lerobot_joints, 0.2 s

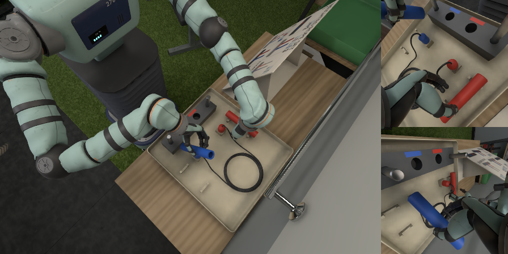R joints 67 42 -51 108 65 -87 -5, 580 -83 866, 65 -35 -68, 15 93 -34, 23, tips 13 22 104, 20 58 105, 5 58 105. L joints 83 14 -42 35 89 -109 -25, 634 111 785, 0 60 -80, 1 80 60, 37, tips 13 -14 105, 20 -64 105, 5 -64 105. Torso joints 175. Base. Camera 669 -209 1469, -25 26 -93, 74 67 -1
{"right_j1.pos": 67.2, "right_j2.pos": 42.3, "right_j3.pos": -51.3, "right_j4.pos": 108.4, "right_j5.pos": 65.1, "right_j6.pos": -87.4, "right_j7.pos": -4.9, "right_grip.pos": 29, "right_thumb_x.pos": 13.4, "right_thumb_y.pos": 22.2, "right_thumb_z.pos": 104.2, "right_index_x.pos": 19.6, "right_index_y.pos": 58.3, "right_index_z.pos": 105.1, "right_middle_x.pos": 5.3, "right_middle_y.pos": 57.9, "right_middle_z.pos": 104.7, "left_j1.pos": 82.9, "left_j2.pos": 14.1, "left_j3.pos": -42.4, "left_j4.pos": 34.9, "left_j5.pos": 88.8, "left_j6.pos": -109.3, "left_j7.pos": -24.9, "left_grip.pos": 46, "left_thumb_x.pos": 13.0, "left_thumb_y.pos": -13.9, "left_thumb_z.pos": 104.6, "left_index_x.pos": 19.9, "left_index_y.pos": -64.0, "left_index_z.pos": 105.1, "left_middle_x.pos": 5.3, "left_middle_y.pos": -63.9, "left_middle_z.pos": 104.8, "t1.pos": 175.2, "forward.pos": 0.0, "left.pos": 0.0, "turn_left.pos": 0.0}

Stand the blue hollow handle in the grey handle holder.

{"right_j1.pos": 63.5, "right_j2.pos": 42.9, "right_j3.pos": -51.1, "right_j4.pos": 116.0, "right_j5.pos": 54.3, "right_j6.pos": -84.1, "right_j7.pos": -3.9, "right_grip.pos": 11, "right_thumb_x.pos": 12.4, "right_thumb_y.pos": 29.2, "right_thumb_z.pos": 102.2, "right_index_x.pos": 19.6, "right_index_y.pos": 53.3, "right_index_z.pos": 104.1, "right_middle_x.pos": 5.2, "right_middle_y.pos": 54.2, "right_middle_z.pos": 103.5, "left_j1.pos": 82.9, "left_j2.pos": 14.1, "left_j3.pos": -42.4, "left_j4.pos": 34.9, "left_j5.pos": 88.8, "left_j6.pos": -109.3, "left_j7.pos": -24.9, "left_grip.pos": 46, "left_thumb_x.pos": 12.9, "left_thumb_y.pos": -14.2, "left_thumb_z.pos": 104.3, "left_index_x.pos": 19.9, "left_index_y.pos": -63.8, "left_index_z.pos": 104.8, "left_middle_x.pos": 5.3, "left_middle_y.pos": -63.5, "left_middle_z.pos": 105.0, "t1.pos": 175.2, "forward.pos": 0.0, "left.pos": 0.0, "turn_left.pos": 0.0}
